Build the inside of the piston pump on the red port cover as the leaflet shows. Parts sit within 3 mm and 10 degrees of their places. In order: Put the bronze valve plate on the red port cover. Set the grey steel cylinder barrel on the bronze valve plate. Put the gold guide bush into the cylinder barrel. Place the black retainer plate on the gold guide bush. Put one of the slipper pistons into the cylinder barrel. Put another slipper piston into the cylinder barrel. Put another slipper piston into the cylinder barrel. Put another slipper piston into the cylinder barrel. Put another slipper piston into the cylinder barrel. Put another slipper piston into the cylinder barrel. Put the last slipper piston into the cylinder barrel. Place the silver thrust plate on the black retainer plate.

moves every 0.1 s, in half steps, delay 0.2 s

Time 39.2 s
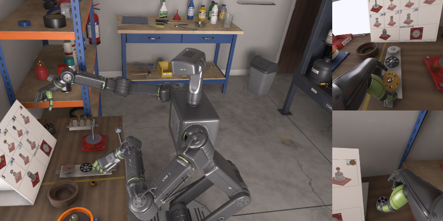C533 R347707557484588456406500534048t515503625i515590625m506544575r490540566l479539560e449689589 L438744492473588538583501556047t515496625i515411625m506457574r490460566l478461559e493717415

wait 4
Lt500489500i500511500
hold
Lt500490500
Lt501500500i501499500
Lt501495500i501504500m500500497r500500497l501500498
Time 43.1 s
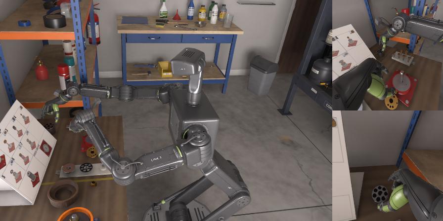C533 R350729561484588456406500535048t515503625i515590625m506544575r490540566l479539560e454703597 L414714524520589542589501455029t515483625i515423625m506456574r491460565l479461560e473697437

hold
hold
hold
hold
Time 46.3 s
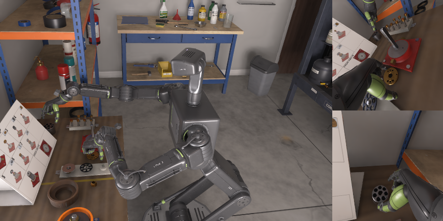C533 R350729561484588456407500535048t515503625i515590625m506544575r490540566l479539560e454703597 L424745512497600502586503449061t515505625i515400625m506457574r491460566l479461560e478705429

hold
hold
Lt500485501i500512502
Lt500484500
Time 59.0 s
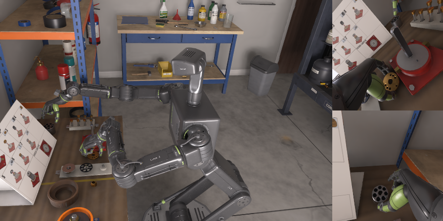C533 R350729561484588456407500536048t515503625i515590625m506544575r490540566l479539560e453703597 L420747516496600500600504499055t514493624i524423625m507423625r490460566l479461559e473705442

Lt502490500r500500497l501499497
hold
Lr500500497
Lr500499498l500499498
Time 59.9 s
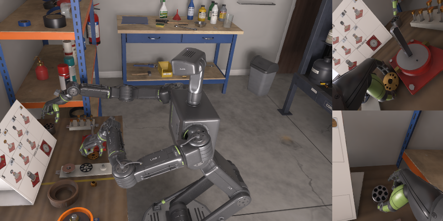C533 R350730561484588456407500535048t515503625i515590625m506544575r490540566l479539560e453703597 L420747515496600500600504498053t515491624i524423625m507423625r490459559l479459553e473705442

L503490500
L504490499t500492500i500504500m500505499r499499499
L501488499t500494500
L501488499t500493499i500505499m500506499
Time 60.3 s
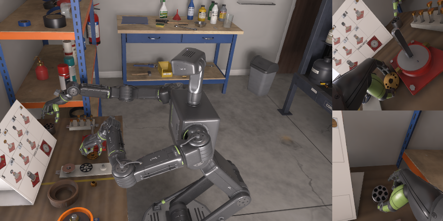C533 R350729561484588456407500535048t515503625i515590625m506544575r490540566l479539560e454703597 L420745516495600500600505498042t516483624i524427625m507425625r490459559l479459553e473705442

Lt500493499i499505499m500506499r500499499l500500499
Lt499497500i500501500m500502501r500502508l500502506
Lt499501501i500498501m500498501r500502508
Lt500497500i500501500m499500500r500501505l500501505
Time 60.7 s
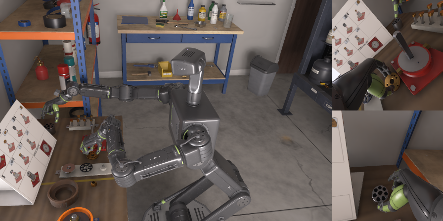C533 R350729561484588456407500535048t515503625i515590625m506544575r490540566l479539560e454703597 L420744516495600500600505499029t516476623i523432624m507432624r490459559l478460554e472704442

Lt500512500i500487500m500487500r500500502
Lt500518500i500481500m500481500l501500501
Lr500500501
hold
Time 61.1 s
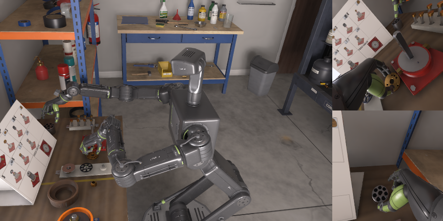C533 R350729561484588456407500536048t515503625i515590625m506544575r490540566l479539560e454703597 L420744516495600500600505499049t515485624i524421625m506420625r490460566l478461559e472704442

hold
hold
hold
hold
hold
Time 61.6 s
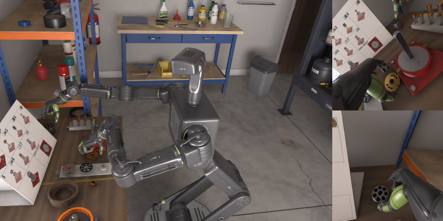C533 R350729561484588456407500536048t515503625i515590625m506544575r490540566l479539560e454703597 L420744516495600500600505499068t515495624i524412625m506411625r490460566l479461560e472704442

L501498499500500497500
L501500499501500493500
L500500500501500493500
L500502500500500494500
L501506499
L501510499500500497500
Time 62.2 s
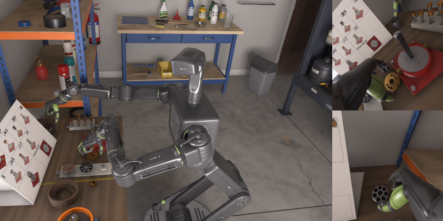C533 R350729561484588456407500536048t515503625i515590625m506544575r490540566l479539560e454703597 L420745516500600500600500499068t515495624i524412625m506411625r490460566l479461560e472704443

L501512499
L503510500
L504506499
L504506499
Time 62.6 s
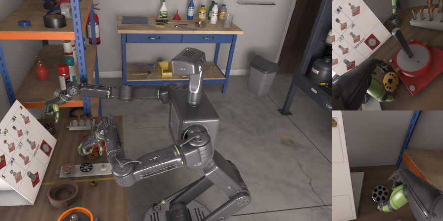C533 R350729561484588456407500535048t515503625i515590625m506544575r490540566l479539560e454703597 L419747516502600500600498499068t515495624i524412625m506411625r490460566l479461560e472705443

Lm500500501
hold
hold
hold
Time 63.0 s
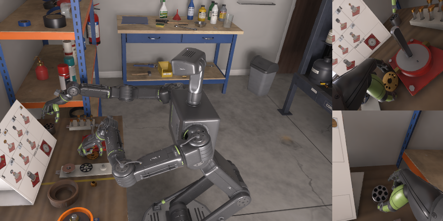C533 R350729561484588456407500536048t515503625i515590625m506544575r490540566l479539560e454703597 L419747516500600500600500499068t515495624i524412625m506412625r490460566l479461560e472705443

Lm500499501
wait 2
Lt500487500i500513500m500512500
hold
Lt500488500i500512500m500512500
Lt501500500i500501500m500499500
Lt500495500i500502500m500500499r500500498l500500499
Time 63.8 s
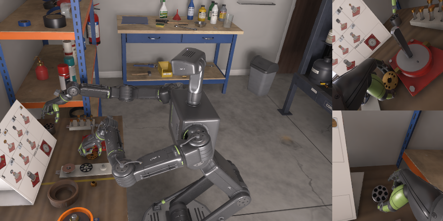C533 R350729561484588456406500535048t515503625i515590625m506544575r490540566l479539560e454703597 L419747516500600500600500499054t515488624i524419625m506419625r490460566l479461560e472705443

Lt501491500i499504500m500502500r500500497l500500497
Ll501500497
Lt500491499i499506500m500504500r500500497
Lt500492499r500500497l501499497
hold
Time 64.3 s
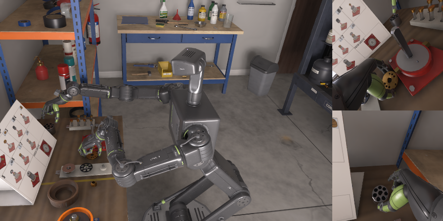C533 R351729561484588456407500536048t515503625i515590625m506544575r490540566l479539560e454703597 L419747516500600500600500499054t515487625i524418626m506417625r490460564l479461557e472705443

Lr500500497
Lr500500497l500500498
hold
hold
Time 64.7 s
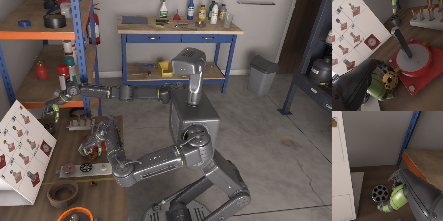C533 R350729561484588456407500536048t515503625i515590625m506544575r490540566l479539560e454703597 L419747516500600500600500499054t515487624i524418626m506418625r490460560l479460554e472705443

Lr500499498l500499498
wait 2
Lt500496500i500503500m500502500
Lt501500500i500501500m500501500r500501501l500501501
Lt500502500i500498500m500498500
Lt500504500i500496500m500496500
hold
Lt500502500i500496500
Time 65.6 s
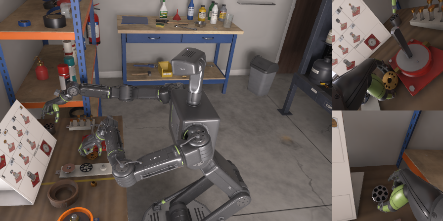C533 R351729561484588456407500535048t515503625i515590625m506544575r490540566l479539560e454703597 L419747516501600500600499499057t515490624i524418625m506417625r491460558l478460552e472705443

Li500496500m500497500
Li500495500
L503506497500500500500m500497500
L503506497500500503500i500495500
L503506497500500503500t500489500i500504500m500511501r500499508l501501507
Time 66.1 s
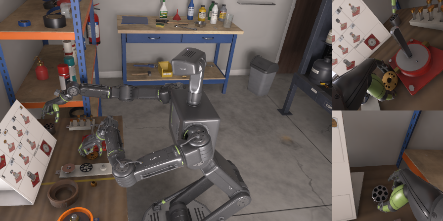C533 R351729561484588456407500536048t515503625i515590625m506544575r490540566l479539560e454703597 L420747516500600500600500498061t515491624i523416625m506414625r491460558l478460552e473706443

Li500512500
Lm500511500
Lt501498500i500498500m500499499
Lt501493500i500498500m500501499r499500498l500499498
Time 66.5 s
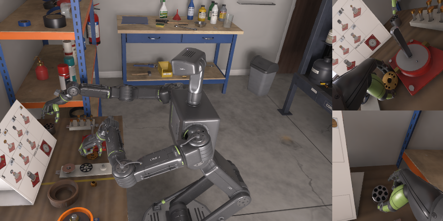C533 R350729561484588456407500535048t515503625i515590625m506544575r490540566l479539560e454703597 L419747516498600501600502498054t515489625i524420626m506419626r491460566l479461559e473706443

Lt501492499r499500497
L503506497t501491499i500504499m500505499l501500497
Lr500500497l501500498
Lt500491499m500506499r500500497l501500498
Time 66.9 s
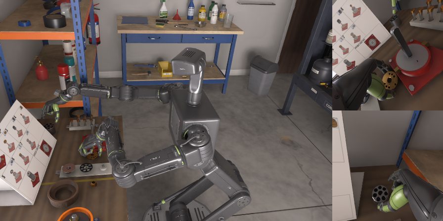C533 R351729561484588456407500535048t515503625i515590625m506544575r490540566l479539560e453703597 L420747516499600501600501498055t515488624i524419625m506418625r490460563l479461556e473706443

Lt500490499l500500498
L503504497499500501500r500500497l500500498
hold
Lr500499497l500499498
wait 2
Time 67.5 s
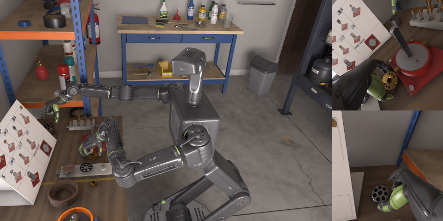C533 R350729561484588456407500536048t515503625i515590625m506544575r490540566l479539560e454703597 L420747516499600500600501498054t515488624i524419625m506419625r490459558l479460553e473706443

L503500497r500499498l500499499
L503498497
L501494499
L501490499
L501486499r500499499l500499499
L503488497i499503500r500499500l501500500
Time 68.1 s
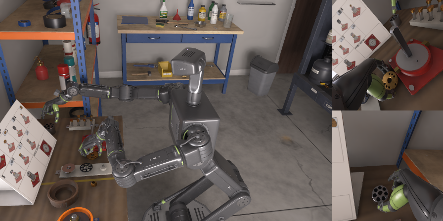C533 R350729561484588456407500535048t515503625i515590625m506544575r490540566l479539560e454703597 L420747516499600500600501498053t515487624i524419625m506419625r490458556l478459552e472705443

L501490499t501495500i500503500m500503500
L501490499t500495500i500504500m500504500
Lt500503501i500500501m500499501r500501503l500501502
Lt500501501i500500501m500500501r500502509l500502508
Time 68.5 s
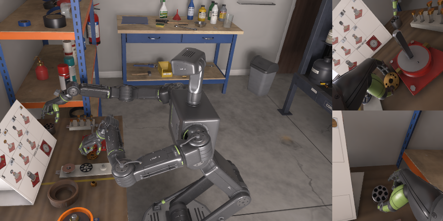C533 R350729561484588456407500535048t515503625i515590625m506544575r490540566l479539560e454703597 L419745516499600500600501498039t515478623i523424625m506424624r490457556l479459551e472704443

Lt500504501i500501501m500500501
Li500502500
L506496497504504499500
L511494494507510496500r500500501
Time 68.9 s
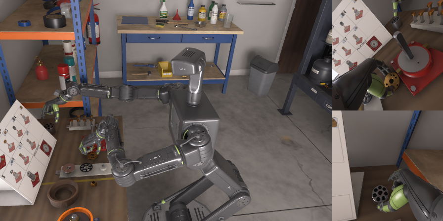C533 R350729561484588456407500535048t515503625i515590625m506544575r490540566l479539560e454703597 L420744516499600500600501498039t515479624i524425626m506425625r490459565l479461559e472704443

L514492491508512494500
L515490493511514494500
L515492493511514494500
L514492494511514494500
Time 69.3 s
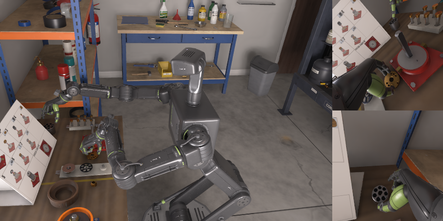C533 R350729561484588456407500535048t515503625i515590625m506544575r490540566l479539560e454703597 L422743515502600505600498491040t515480625i523426625m506425625r490459566l479461559e474705438

L511494494508510494500
L508494497506506497500
L506496497504504499500
hold
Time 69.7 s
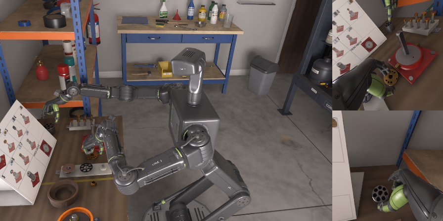C533 R350729561484588456407500535048t515503625i515590625m506544575r490540566l479539560e454703597 L424742514507599512598495482040t515480625i523426625m506425625r490459566l479461559e476706434

L504498499500502500500
hold
hold
hold
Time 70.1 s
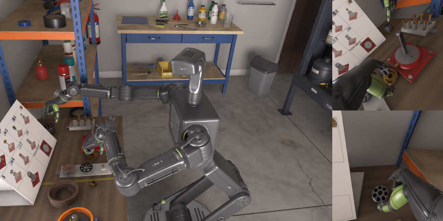C533 R350729561484588456407500536048t515503625i515590625m506544575r490540566l479539560e454703597 L425742514508599513598495480040t515480625i523426625m506425625r490459566l479461559e476706433

Lt500502500i500497500m500502499
Lt500510501i498488502m499514491
Lt500519501i496481501m499528473
Lt500525499i493475498m500528462
Lt501519499i495480497m501515464
Lt501512498i496488497m501503478
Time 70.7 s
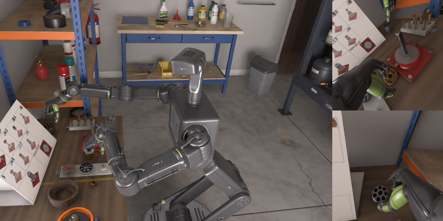C533 R350729561484588456407500535048t515503625i515590625m506544575r490540566l479539560e454703597 L425742514508599512598495480049t515493626i521411627m505447608r490459566l479461559e476706433

Lt500508498i498496499m501501490
Lm500501494
Lt499503499i499500500
Lt500497501i500502501m500500497
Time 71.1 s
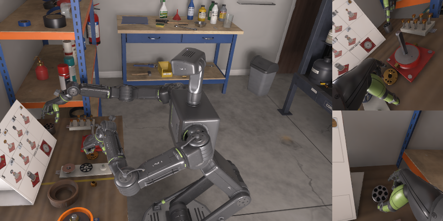C533 R350729561484588456407500535048t515503625i515590625m506544575r490540566l479539560e454703597 L425742514508599512598495480070t516510624i516394624m506456578r490459566l479461559e476706433

Lt500484501i500511501
Li500511501
Lt500488500i500514500
Lt500490500i500513500
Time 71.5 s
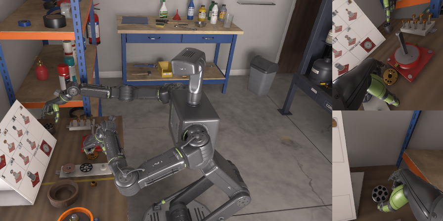C533 R350729561484588456407500535048t515503625i515590625m506544575r490540566l479539560e454703597 L425742514508599512598495480058t515503625i515402625m506456574r490459566l479461559e476706433

Lt500486500i500514500
Lt500486500i500514500
Lt500489500i500512500
Lt500491500i500511500
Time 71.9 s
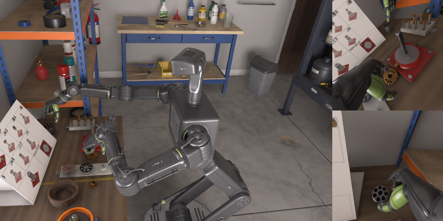C533 R350729561484588456407500535048t515503625i515590625m506544575r490540566l479539560e454703597 L425742514508599512598495480035t515487625i515418625m506456574r490459566l479461559e476706433

Lt500493500i500504500
Lt500498500i500504500
Li500501500
Lt500495499i500507499m500500499r500500499l500500499
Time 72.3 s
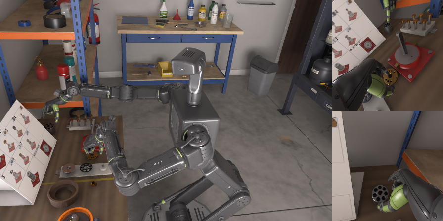C533 R350729561484588456407500535048t515503625i515590625m506544575r490540566l479539560e454703597 L425742514508599512598495480019t515477625i515429625m506457574r490459566l479461559e476706433

Lt500498500i500501500m499500500r500501500l501500500
Lt501491498i501508498m500500499r500500499l500500499
Lt500501500i500498500m500500501r500500501l500500501
hold
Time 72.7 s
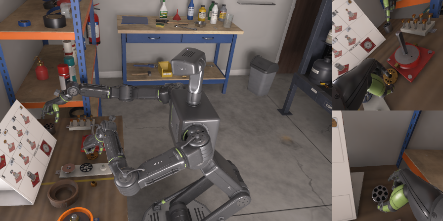C533 R350729561484588456407500535048t515503625i515590625m506544575r490540566l479539560e454703597 L425742514508599512598495480013t515473624i516434625m506457574r490460566l479461559e476706433

hold
Li499498501
hold
hold
L501500499
